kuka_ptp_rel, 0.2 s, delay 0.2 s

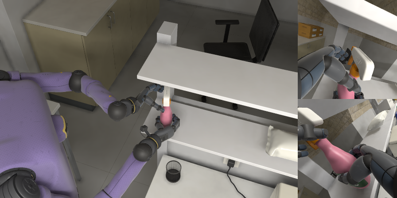R joints 30 5 -21 90 -154 33 -105, 615 -49 92, 40 90 -16, 92 -40 0, 45, tips 17 11 106, 26 71 107, 7 71 107. L joints 76 -2 -75 81 -2 -101 147, 601 -29 197, 84 -31 -46, -40 -90 -13, 83, tips 17 11 104, 26 -92 107, 7 -92 107. Torso joints 734. Camera 213 -823 1143, 27 63 -73, 91 -41 -2

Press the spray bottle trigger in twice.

R: PTP_REL {A1 -0.01, A2 0.04, A3 0.00, A4 -0.03, A5 0.06, A6 -0.06, A7 -0.03}
R: GRIP(29.6)
L: PTP_REL {A1 1.23, A2 -0.28, A3 -1.72, A4 -0.69, A5 1.65, A6 0.26, A7 1.63}
L: GRIP(60.4)
L: SET_thumb({thumb_x 0.1, thumb_y -6.9, thumb_z 0.2})
L: SET_index({index_x 0.0, index_y 6.1, index_z 0.1})
L: SET_middle({middle_x 0.0, middle_y 6.1, middle_z 0.1})
